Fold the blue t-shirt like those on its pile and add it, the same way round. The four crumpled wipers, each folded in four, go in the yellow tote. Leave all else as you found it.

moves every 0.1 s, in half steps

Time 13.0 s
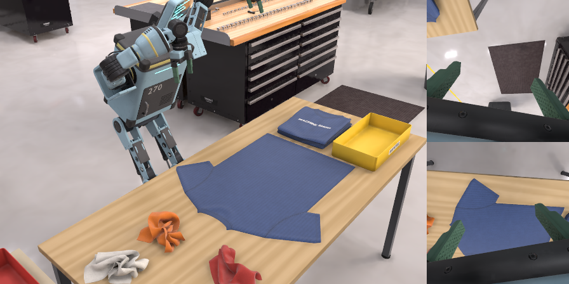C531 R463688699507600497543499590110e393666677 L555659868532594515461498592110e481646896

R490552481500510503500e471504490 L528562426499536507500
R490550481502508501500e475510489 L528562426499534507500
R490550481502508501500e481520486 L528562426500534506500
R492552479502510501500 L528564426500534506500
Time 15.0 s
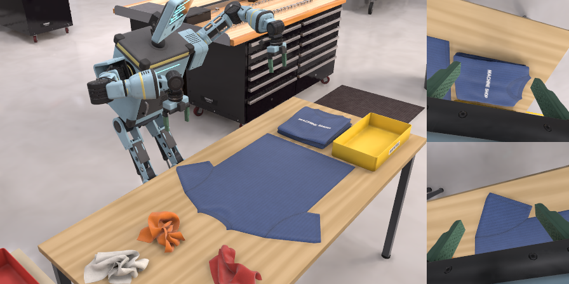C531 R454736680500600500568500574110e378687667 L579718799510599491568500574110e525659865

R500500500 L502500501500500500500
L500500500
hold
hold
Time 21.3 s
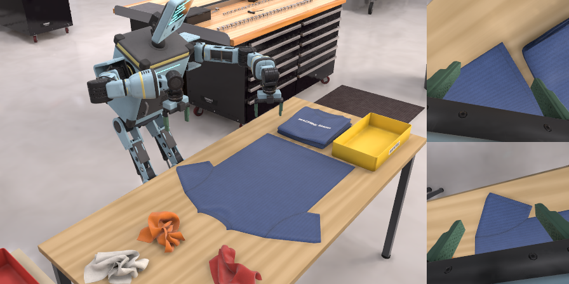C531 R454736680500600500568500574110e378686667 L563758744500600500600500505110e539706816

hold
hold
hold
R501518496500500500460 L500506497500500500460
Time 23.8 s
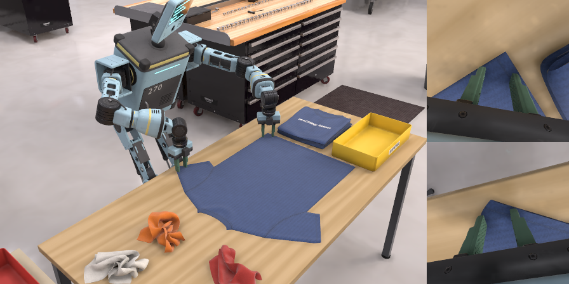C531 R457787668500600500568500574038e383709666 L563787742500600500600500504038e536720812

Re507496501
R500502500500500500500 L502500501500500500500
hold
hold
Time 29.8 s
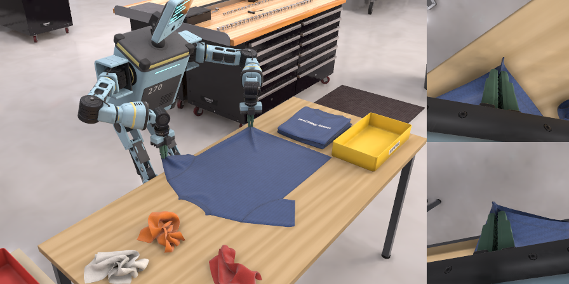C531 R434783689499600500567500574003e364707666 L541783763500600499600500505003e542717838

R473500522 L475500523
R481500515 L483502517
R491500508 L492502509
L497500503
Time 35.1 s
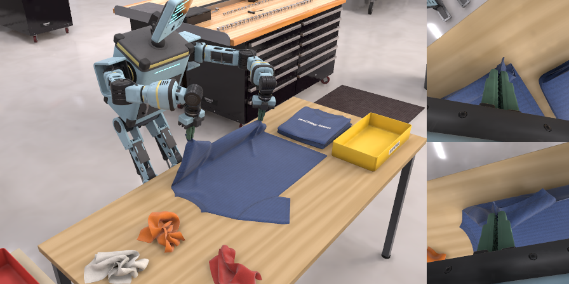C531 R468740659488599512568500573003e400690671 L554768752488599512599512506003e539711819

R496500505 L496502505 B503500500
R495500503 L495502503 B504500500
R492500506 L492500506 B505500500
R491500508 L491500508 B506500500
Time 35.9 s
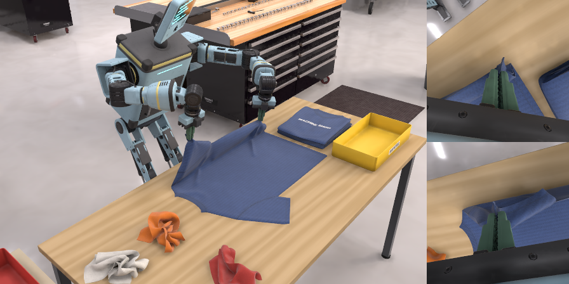C531 R468740659488599512568500573003e399690666 L554768752488599512599512506003e544711820

R485500514 L485500514 B510500500
R485500514 L485502514 B511500499
R482498514 L484500515 B512500499
R481500515 L481500515 B513500500
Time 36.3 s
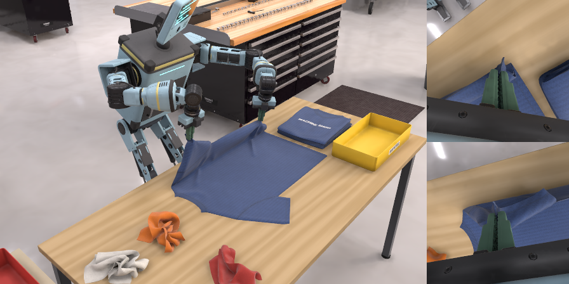C531 R468740659488599512568500573003e398690662 L554768752488599512599512506003e548711820

R480500517 L480500517 B513500500
R480500517 L480500517 B514500500
R478498518 L480500520e504494520 B515500500
R477500520e480492496 L479500521 B515500500
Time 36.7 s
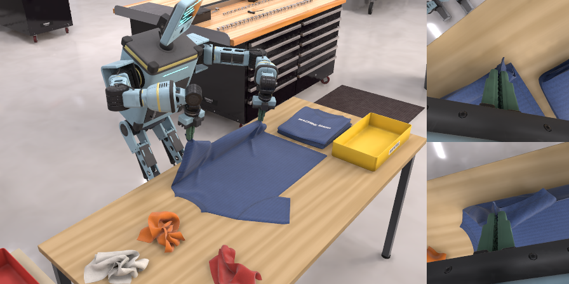C531 R468740659488599511568500573003e398690657 L554768752488599512599512506003e553711821

R477500520 L479500521 B515500500
R476498521502500501500 L477498520 B516500500
R476500521 L476500521 B516500500
R477500520 L476500521 B516500499
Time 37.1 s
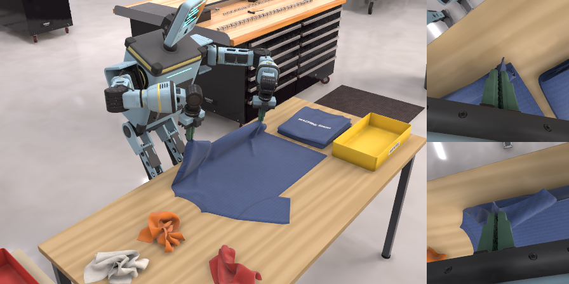C531 R468740659488599512568500573003e398689652 L554768752488599512599512505003e559711821

R476500521 L475500523 B517500499
R475500523 L475500523 B518500500
R475500523 L476502521 B517500500
R475500523 L475502523 B517500500
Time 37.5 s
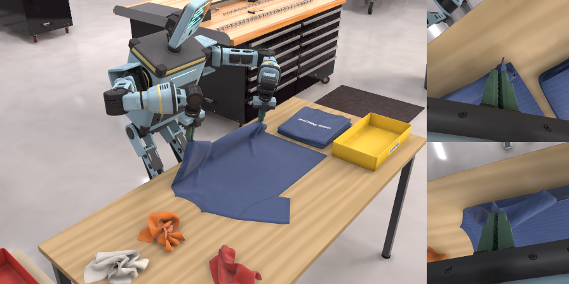C531 R468740659488599512568500573003e398690647 L554768751488599512599512505003e564711821

R472498523 L473500524 B518500500
R475498523 L476498524 B518500500
R476500521e482492503 L476500521 B517500499
R475500523e477494501 L475500523 B517500499
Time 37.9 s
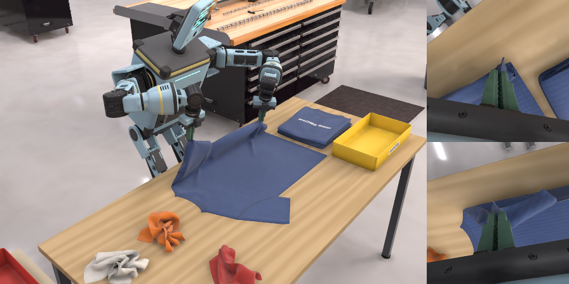C531 R468740658488598512568500573003e399689642 L554768751488599512599512505003e570712820

R473498522 L475500523 B517500500
R476500521 L476500521 B517500500
R476500521 L476500521 B517500500
R476500521 L476500521e498494517 B517500500
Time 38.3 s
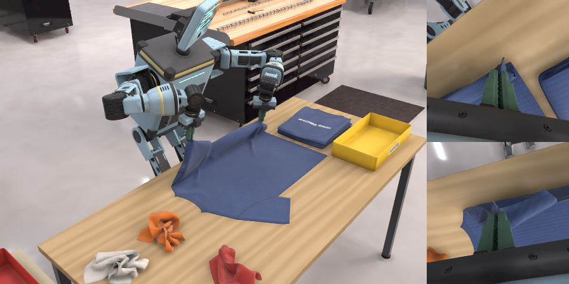C531 R468740658488598512568499573003e399690637 L554768751488599512599512505003e575712819

R476500521 L477500523e498492517 B516500500
R477500520 L479500521 B515500500
R477500520 L477500520 B515500499
R478498518 L478498518 B515500499
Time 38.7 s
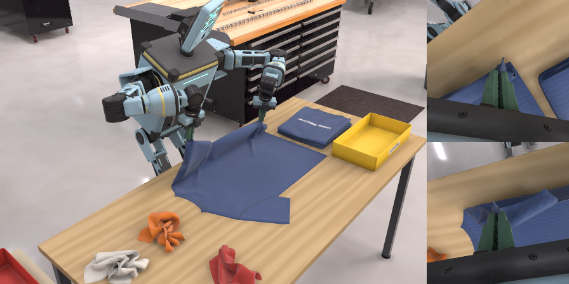C531 R468740658488598512568499573003e400690633 L554768751488599512599512505003e580711818

R480500517 L480500517 B514500500
R483500517 L483500517 B513500500
R483500517 L483500517 B512500500
R481498515 L483500517 B512500500
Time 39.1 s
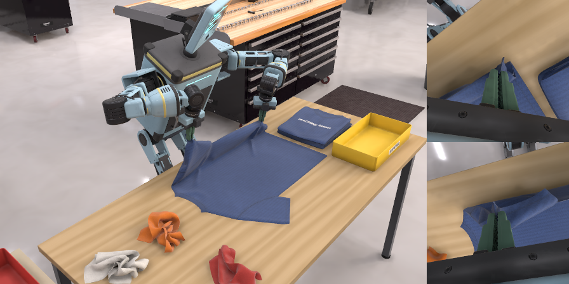C531 R468740658488598512568499573003e401691629 L554768751488599512599512505003e584711817

R482500514 L484500515 B511500500
R485500514 L485500514 B511500500
R485500514 L487500512 B510500500
R488500511 L487500512 B509500500
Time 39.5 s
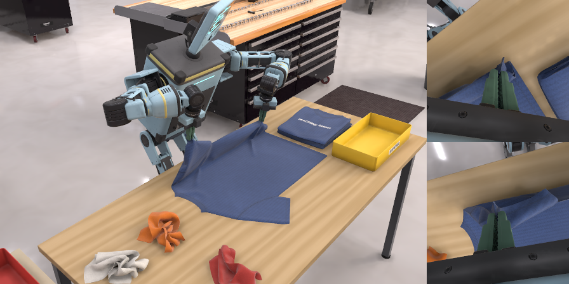C531 R469740658488598512568499573003e402691626 L555768750488599512599512505003e587711816

R489500509e492492503 L488500511 B507500500
R489498509 L489500509 B507500500
R489498509 L491500508 B506500500
R492500506 L493500508 B505500499
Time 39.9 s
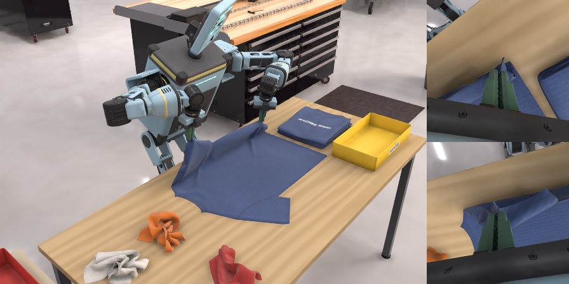C531 R469740658488598512568499573003e403690625 L554768750488598512599512505003e589712815

R495500503499500502500 L495500506 B504500499
R495500503 L496500505 B503500500
R497500503 L497500503 B502500501
hold
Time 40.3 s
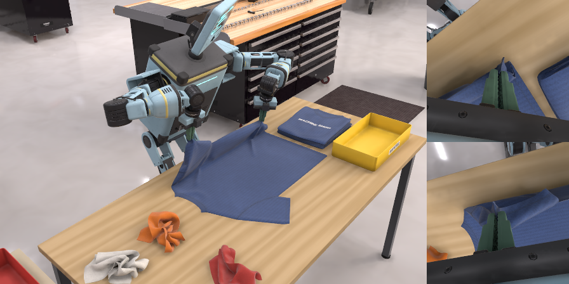C531 R469740658487598512568500573003e404690624 L555768751488598512599512505003e589712815

hold
hold
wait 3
R508504494502500501500 L503500500502500501500
R516510488505500504500 L505500497505500504500
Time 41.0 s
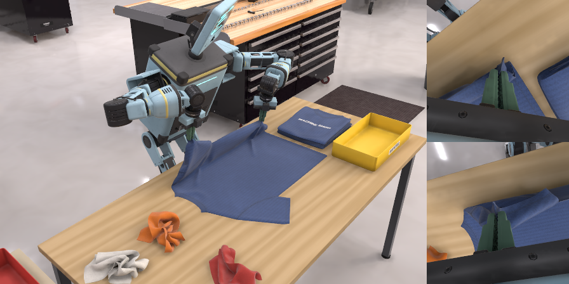C531 R469740657487598512568500573003e404690624 L555768751487598512599512505003e589712815

R527518478506500508500 L511502494505500507500
R535522472508498509500 L514502493506500508500
R538524472509498511500 L517504493508500509500
R538524472509500511500 L515504492508500509500
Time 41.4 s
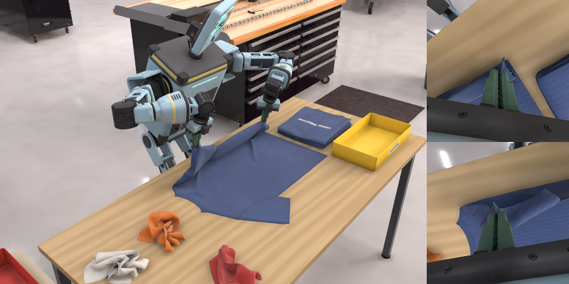C531 R476745652480596518568500574003e412692622 L557769749482597517598518506003e590712813

R536526471509500511500 L514504491508500509500
R536528471509500511500e548508497 L514506491508500509500
R535528472509498511500e547506498 L514508491509500508500
R534528471509498511500e548510500 L512508489509500508500
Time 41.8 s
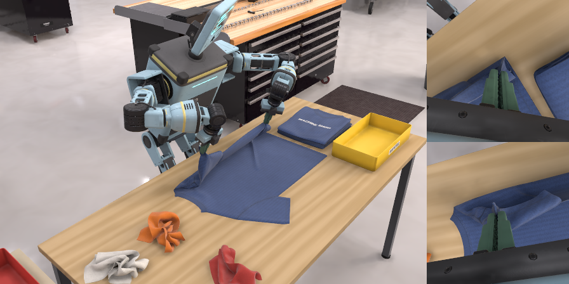C531 R484750646472593525567500574003e423694621 L560770747475594523597524507003e590713809

R534530471509500511500 L513510488509498511500
R532530472509500511500 L513512488509500511500
R532530472509500511500 L513514488509500511500
R532532472509500511500 L513516488509500511500
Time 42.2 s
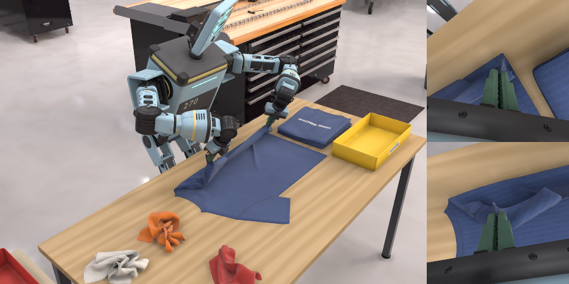C531 R491757639465588532567500574003e434698621 L563772744468590529595531509003e591715803

R531536474509500511500 L512516489509500511500
R530538475511500512500 L511516491509500511500
R527540476511500512500 L509516492509500508500
R525540477509500514500 L509514492509500508500
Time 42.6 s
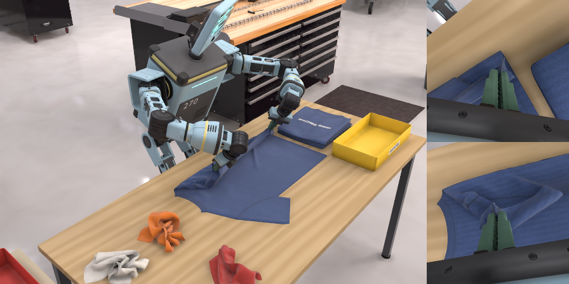C531 R497765634457581540568499574003e446705624 L566776742461585535592537512003e591718798

R523542480511500515500 L507512492508500509500
R522544482512500513500 L508514494508500509500
R522546482511500512500 L507514495508500509500
R520544483511498512500 L504514495508500509500
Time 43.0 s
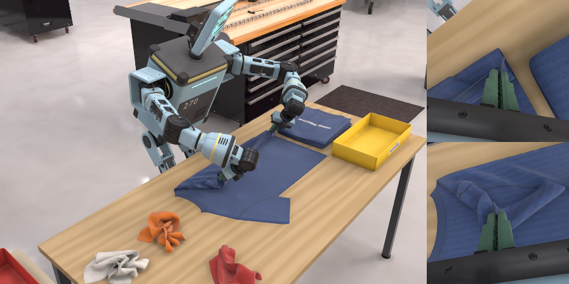C531 R502774629450572547568499573003e460714629 L567779741455580540589543514003e590721793

R513538488508498512500e568530547 L503510497506500505500
R509528492505500507500e555516538 L504508498505500504500
R505510494500500503500e531506522
Re510502506
